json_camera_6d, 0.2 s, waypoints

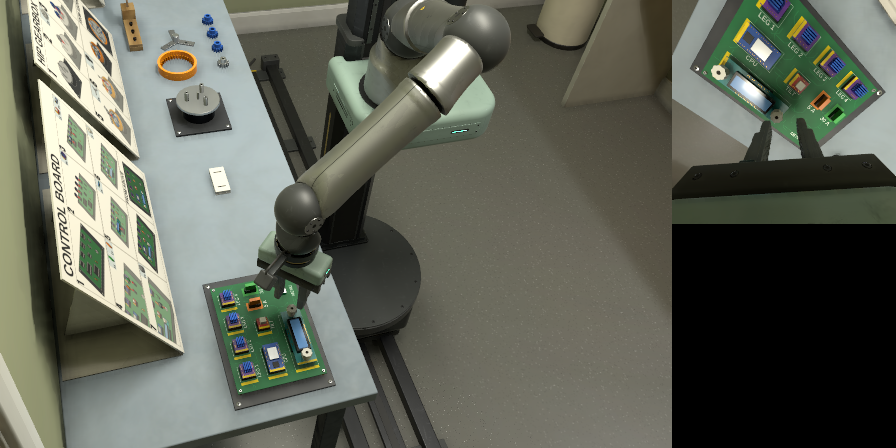R -77 121 1236, -11 64 76, -90 -40 20, 32. Base. Camera 1087, 11 -64 -76
{"arm": {"position": [-0.077, 0.121, 1.236], "rotation": [-0.430, 0.659, -0.617, -0.896, -0.396, 0.201], "gripper": 0.032}, "base": [0.000, 0.000, 0.000]}

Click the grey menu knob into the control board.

{"arm": {"position": [-0.085, 0.091, 1.254], "rotation": [-0.184, 0.739, -0.648, -0.976, -0.213, 0.034], "gripper": 0.032}, "base": [0.000, 0.000, 0.000]}
